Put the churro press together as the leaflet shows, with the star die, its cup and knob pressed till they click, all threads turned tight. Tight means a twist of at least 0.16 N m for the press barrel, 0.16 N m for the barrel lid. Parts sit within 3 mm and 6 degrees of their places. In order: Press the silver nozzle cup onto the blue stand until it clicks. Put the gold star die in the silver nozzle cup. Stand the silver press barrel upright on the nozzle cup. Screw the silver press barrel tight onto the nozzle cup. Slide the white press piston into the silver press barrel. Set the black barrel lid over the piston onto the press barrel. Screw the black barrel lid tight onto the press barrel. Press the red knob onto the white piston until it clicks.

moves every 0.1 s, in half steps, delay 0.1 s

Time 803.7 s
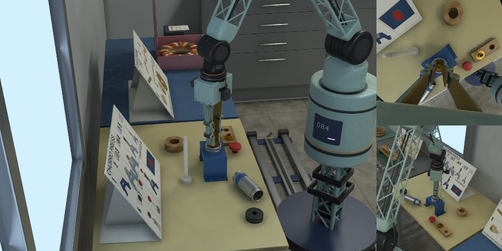C530 R516755668500600500561500580020e573573705

R500506500
hold
hold
R500500500500498500513
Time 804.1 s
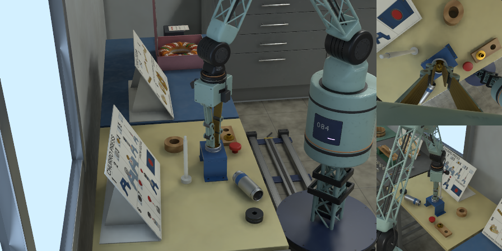C530 R516756668500600500561500580020e572574704

hold
hold
hold
hold
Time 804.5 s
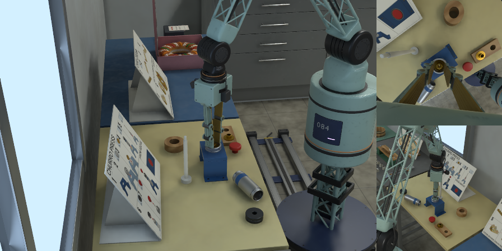C530 R516756668500600500560500580034e572574704

hold
R502490499500502500537
R506478493500504500500
R525474469499510498500
R546482440497518499500
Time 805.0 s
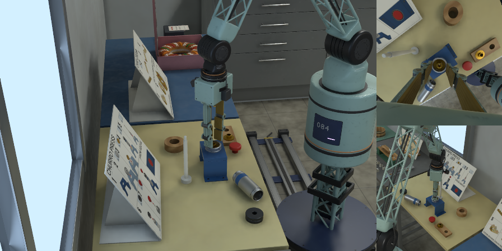C530 R517754667500600500561500579057e574573705

R565494418497526497500
R575502410494532496500
R576514407493534494500
R571524411493532494500
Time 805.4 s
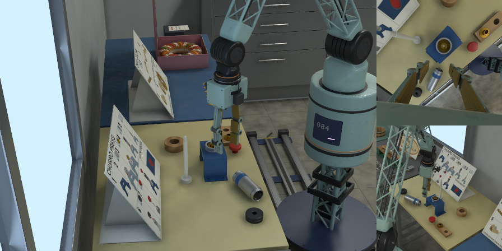C530 R529752651501600498575501566071e581571697

R556536427493528494500
R542544448493522494500
R525546469492514495500
R511542485494508496500
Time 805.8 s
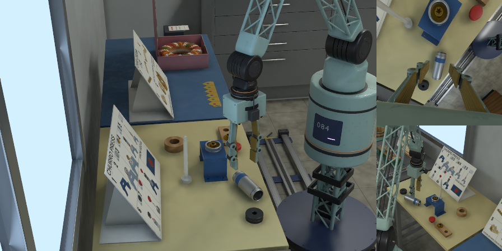C530 R542759636503600495587500549071e585575686

R503532497495504498500
R499522498
R498512501
hold
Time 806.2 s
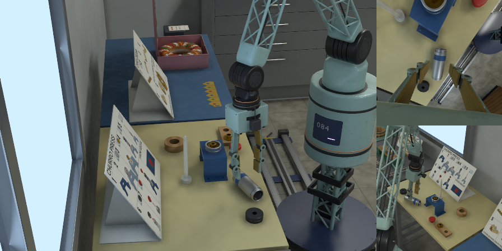C530 R543766634504600493589500546071e581579682

hold
hold
R500524500500502500500
R500546500
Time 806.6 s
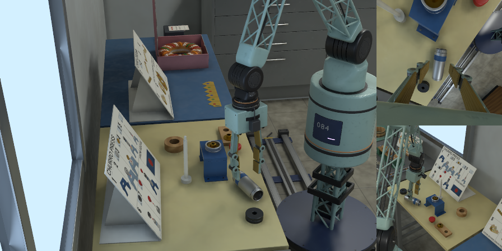C530 R543766634504600492589500546071e581580682

R499560498
R500554500
R500542500
R500526500
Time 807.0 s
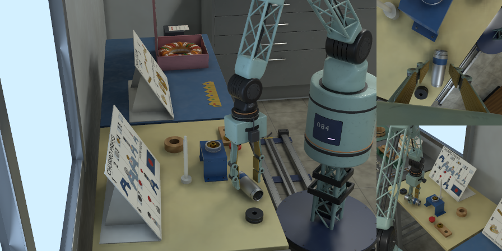C530 R543777634504600492589500545071e575587677

R500510500
hold
hold
R500500500500500500467
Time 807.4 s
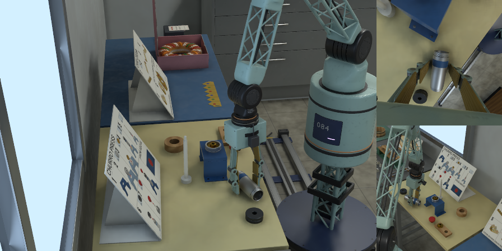C530 R543781634504600492589500545071e574589675

hold
hold
hold
hold
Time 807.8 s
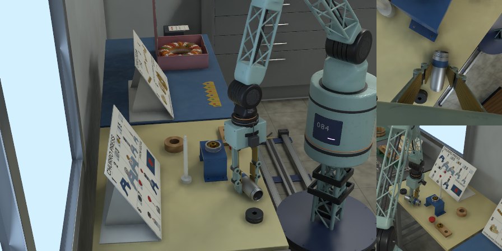C530 R543781634504600492589500545047e574589675

hold
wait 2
R500486500
R500472500503500501500
R501460502508498505500
